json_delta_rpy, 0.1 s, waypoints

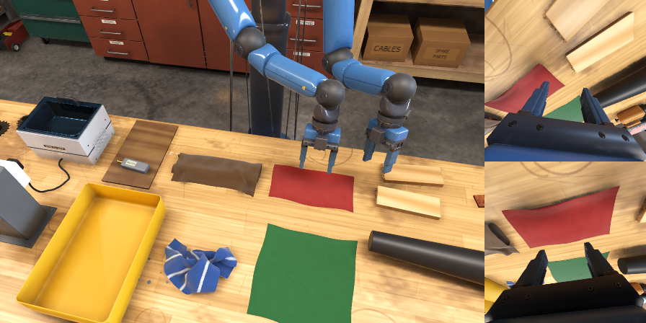R 536 214 990, 34 -4 -94, 10 100 -1, 70. L 518 385 1011, 34 -3 -94, 73 64 24, 60. Camera 1181 131 1799, -61 -13 -78, -16 99 -4

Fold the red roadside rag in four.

{"right": {"position": {"x": 0.0, "y": 0.0, "z": -2.8}, "rotation": {"roll": -0.2, "pitch": 0.0, "yaw": 0.7}}, "left": {"position": {"x": 0.2, "y": 0.1, "z": -2.9}, "rotation": {"roll": 0.1, "pitch": -0.2, "yaw": -0.3}}}
